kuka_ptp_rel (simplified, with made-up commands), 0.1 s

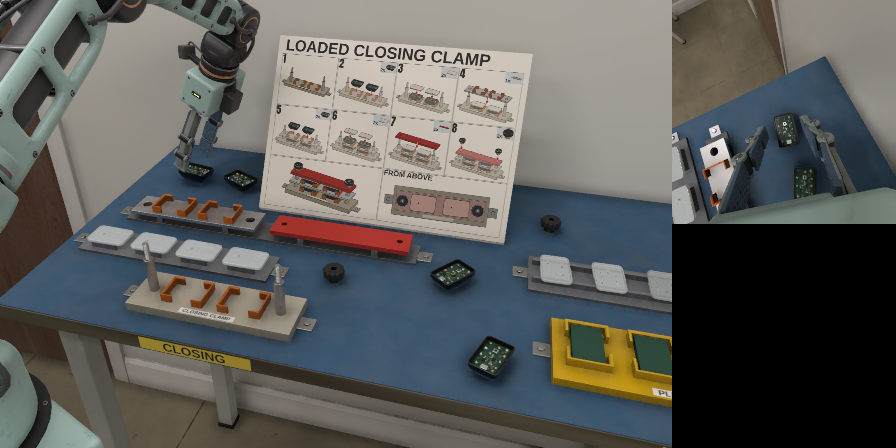R joints -23 58 -2 58 29 62 88, 614 358 57, -7 40 -91, 98 18 0, 58. Torso joints 318. Base. Camera -45 -455 549, 68 50 -54, 59 -81 0

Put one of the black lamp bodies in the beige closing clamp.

PTP_REL {A1 0.05, A2 0.61, A3 0.10, A4 0.07, A5 0.10, A6 -0.61, A7 -0.32}
